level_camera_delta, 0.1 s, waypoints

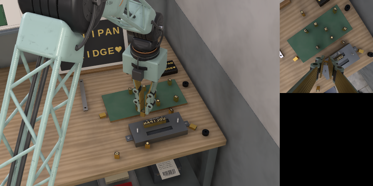R 2 987 939, -1 100 0, 90 1 -43, 15. Base. Camera 1077, -1 70 71, 100 1 0

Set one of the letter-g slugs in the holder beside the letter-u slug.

R562500494500565499485 B500500500
